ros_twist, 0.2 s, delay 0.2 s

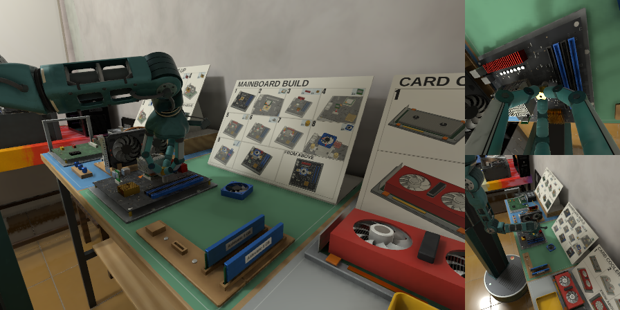R 261 240 860, -23 13 -96, 0 -99 -14, 10, tips 0 -15 152, 10 6 151, -12 7 151. Base. Camera 480 -314 1060, -8 95 -29, 100 8 -2

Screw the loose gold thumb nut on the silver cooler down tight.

twist: {linear: {x: 0.000, y: 0.000, z: 0.000}, angular: {x: -0.01, y: 0.03, z: -0.12}}
gripper: {position: 0.035}
thumb: {thumb_x: 0.000, thumb_y: 0.000, thumb_z: 0.000}
index: {index_x: 0.000, index_y: 0.000, index_z: 0.000}
middle: {middle_x: -0.004, middle_y: -0.006, middle_z: 0.004}
cmd_vel: {linear: {x: 0.000, y: 0.000}, angular: {z: 0.00}}
